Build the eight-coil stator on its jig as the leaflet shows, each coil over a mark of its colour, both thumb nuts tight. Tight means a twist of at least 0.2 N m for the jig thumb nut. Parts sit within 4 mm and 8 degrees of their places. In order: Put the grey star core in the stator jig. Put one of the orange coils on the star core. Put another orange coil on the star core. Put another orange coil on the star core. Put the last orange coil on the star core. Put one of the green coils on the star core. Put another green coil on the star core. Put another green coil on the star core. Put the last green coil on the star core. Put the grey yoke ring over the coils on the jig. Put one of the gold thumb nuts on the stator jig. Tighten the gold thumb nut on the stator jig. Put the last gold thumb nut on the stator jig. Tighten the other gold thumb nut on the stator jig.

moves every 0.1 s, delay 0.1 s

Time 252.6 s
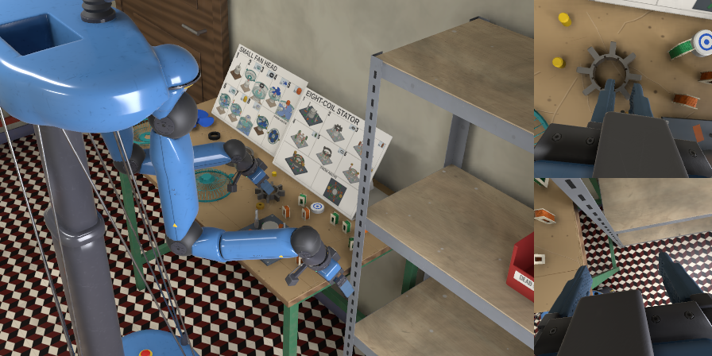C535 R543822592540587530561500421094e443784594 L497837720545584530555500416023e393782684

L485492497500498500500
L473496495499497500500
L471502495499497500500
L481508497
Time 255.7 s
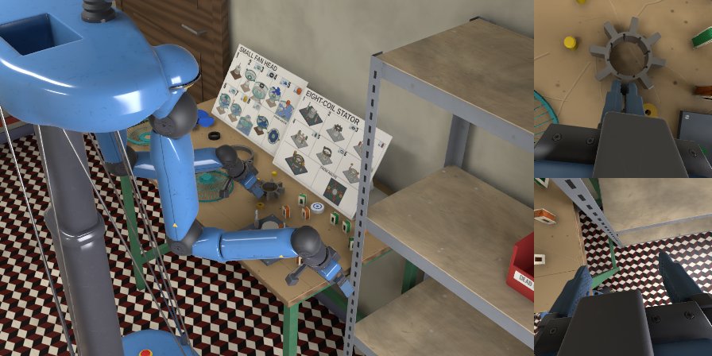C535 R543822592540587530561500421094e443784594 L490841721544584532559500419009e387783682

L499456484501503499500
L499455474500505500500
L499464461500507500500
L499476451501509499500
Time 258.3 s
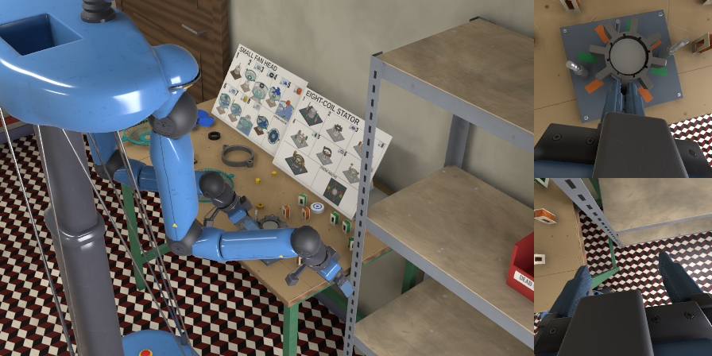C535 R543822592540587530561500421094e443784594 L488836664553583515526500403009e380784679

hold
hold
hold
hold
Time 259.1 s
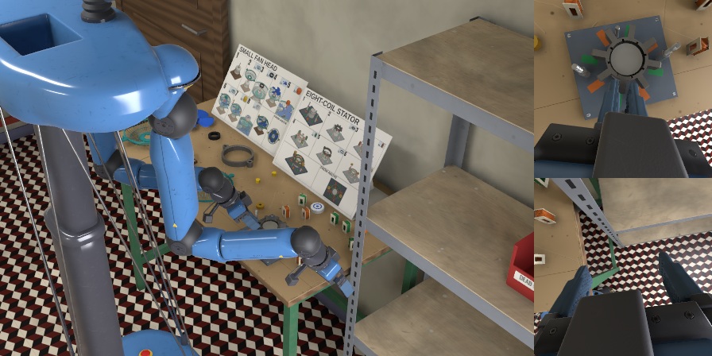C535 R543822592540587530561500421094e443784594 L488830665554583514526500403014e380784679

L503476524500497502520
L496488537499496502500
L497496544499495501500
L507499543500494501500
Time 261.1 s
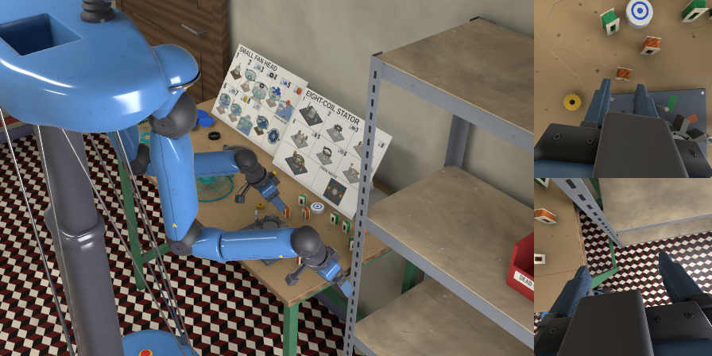C535 R542822592540587530561500421094e443784594 L507836695546586521542500409034e400781680

L508515504
L505509502
L502504501
hold
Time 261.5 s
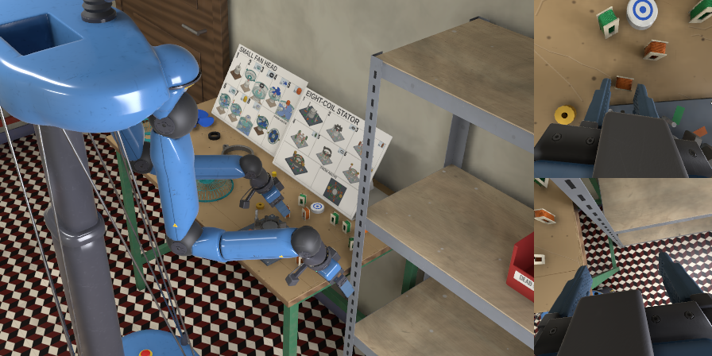C535 R543822592540587530561500421094e443784594 L510842696545587520542500409034e404779681

hold
L500500499500500500466
hold
L500500500
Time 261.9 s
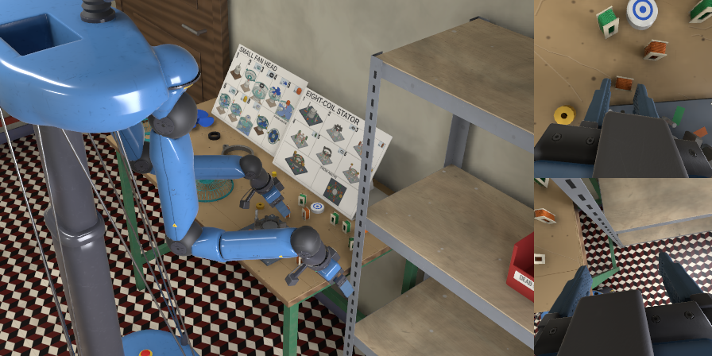C535 R543822592540587530561500421094e443784594 L510842696545587520542500409034e404779681

hold
hold
hold
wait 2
L500492500
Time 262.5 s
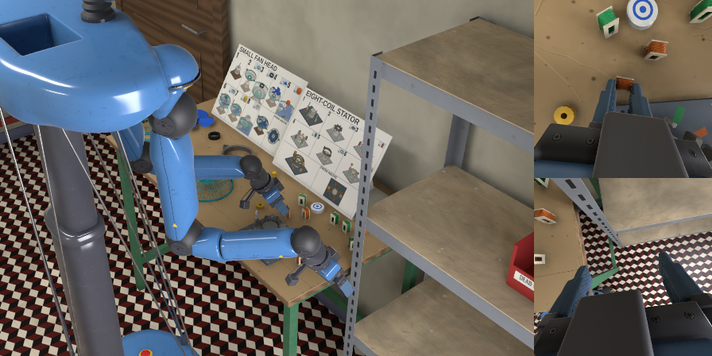C535 R543822592540587530561500421094e443784594 L510842696545587520542500409021e404779681

L500484500
L500475500
L499468499
L497460493500497500500
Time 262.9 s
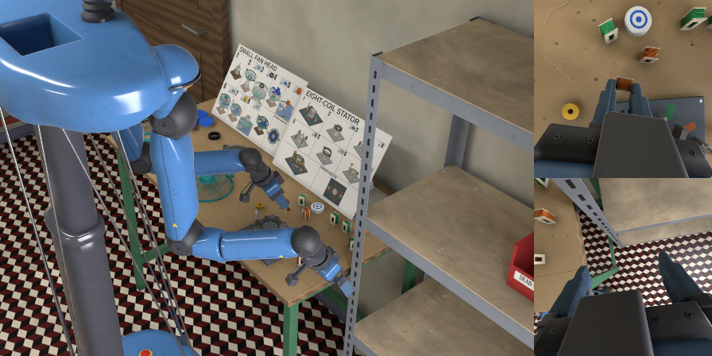C535 R543822592540587530561500421094e443784594 L510833696546587520542499409021e404780681

L493457485501494500500
L488465473501490500500
L483477461500485500500
L479488455500483500500
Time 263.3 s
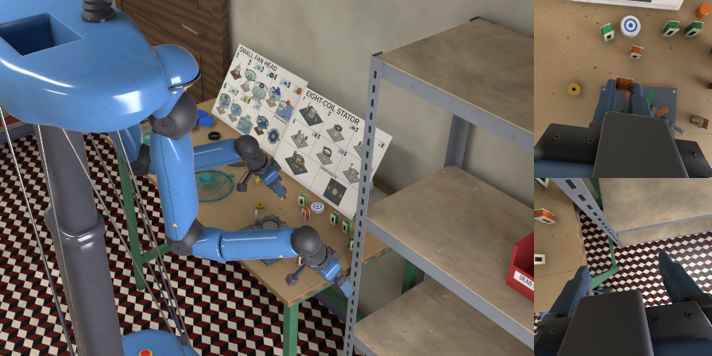C535 R543822592540587530561500421094e443784594 L506817688543586526552500414021e402780679

L478494453500482500500
L479499454500482501500
L486500468500488501500
L494501486500495500500
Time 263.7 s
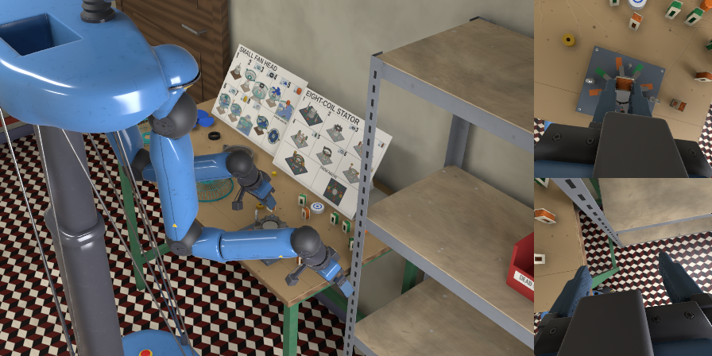C535 R543822592540587530561500421094e443784594 L497815668535586536572500430021e402780672

hold
hold
hold
L499496501500503500500
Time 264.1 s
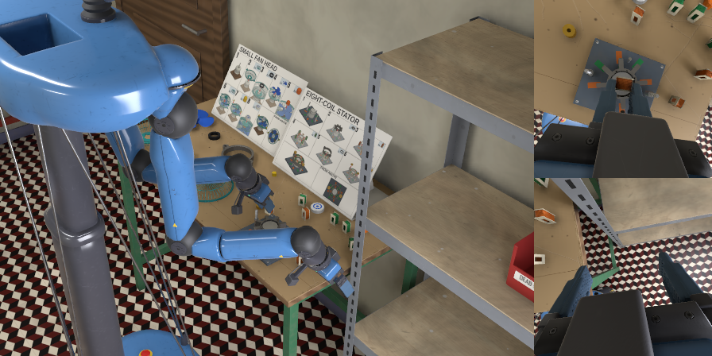C535 R543822592540587530561500421094e443784594 L497815666534586537573500432021e402779671

L498493501500506500500
L496493503500510500500
L495494505500514500500
L494496506500517500500
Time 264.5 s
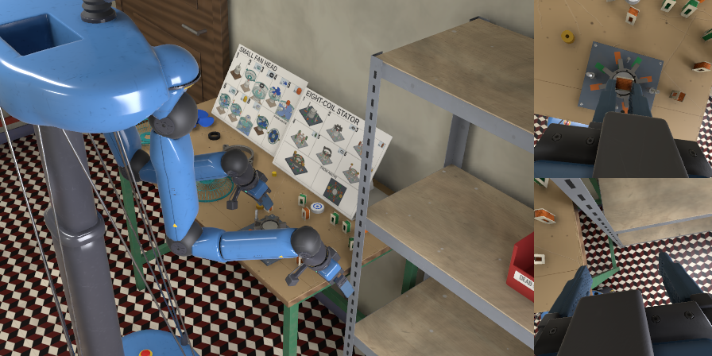C535 R543822592540587531561500421094e443784594 L495813667538587532565500424021e400780672

L493498505500518500500
L494499505500518500500
L494500505500517500500
L494500505500517500500
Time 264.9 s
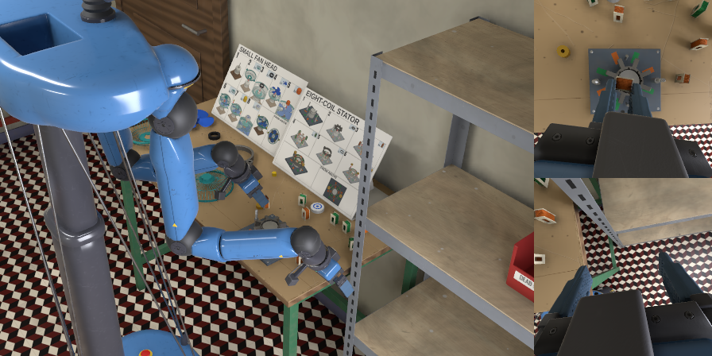C535 R543822592540587531561500421094e443784594 L493812670545587521542500409021e392782676

L494500505500518500500
L493500505500518500500
L493500505500517500500
L493500505500517500500
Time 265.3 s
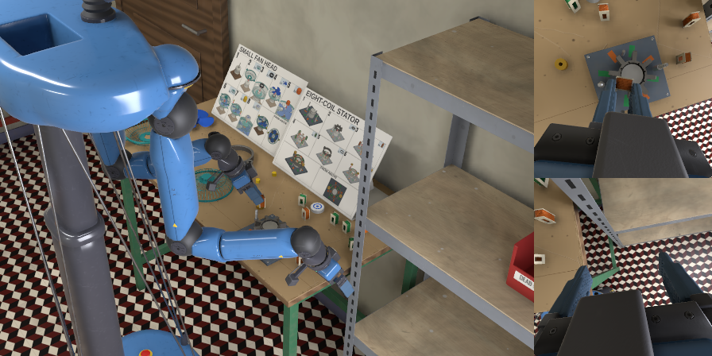C535 R543822592540587531561500421094e443784594 L490812672549587508516500401021e386783678

L493500505500518500500
L493500504500518500500
L493500505500517500500
L492501505500517500500
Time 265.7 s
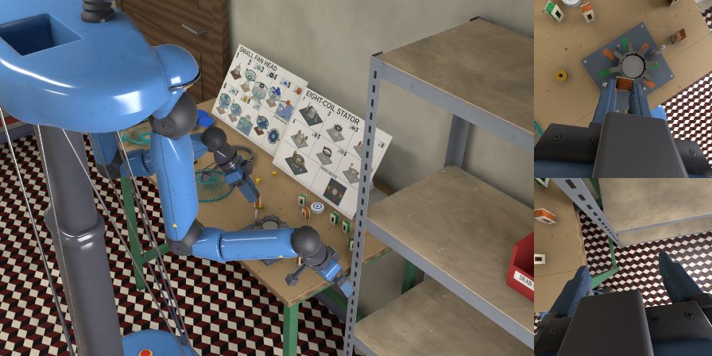C535 R543822592540587531561500421094e443784594 L487812674550587494489500401021e381784680

L492504505500518500500
L492511505500518500500
L492520505500517500500
L493532504501514500500
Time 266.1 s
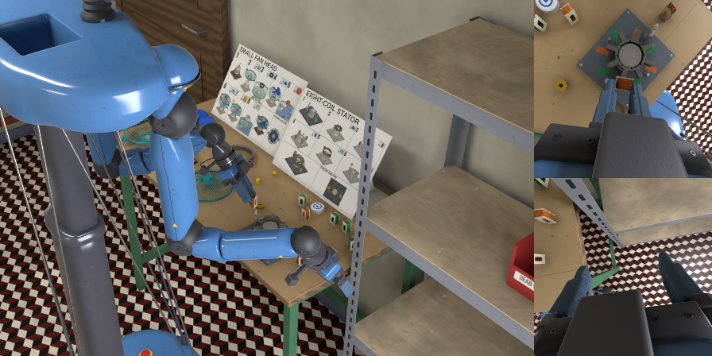C535 R543822592540587531561500421094e443784594 L483816676546587481462500407021e379784680

L495540502501510500500
L497534501500506500500
L498522501
L499510501500501500500
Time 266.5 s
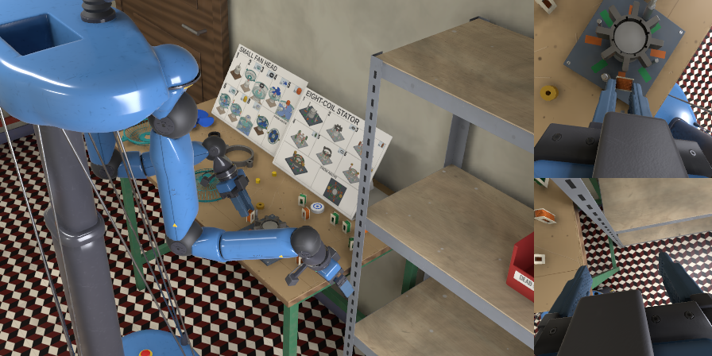C535 R543822592540587530561500421094e443784594 L482830677543587475450500413021e377784680

hold
hold
hold
hold
L502503498
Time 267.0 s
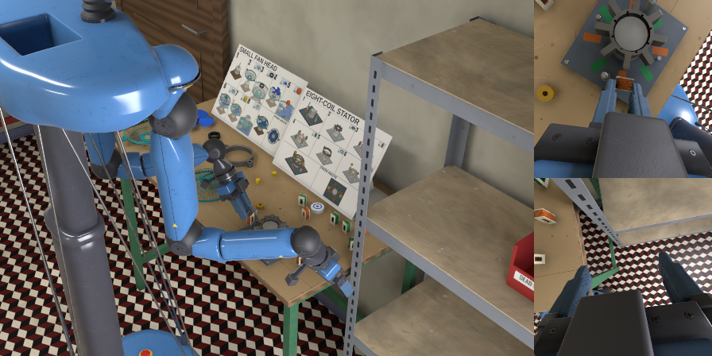C535 R543822592540587530561500421094e443784594 L481832677543587475450500414021e377784680

L505505496
L507504496499500500500
L508502496
L508501495
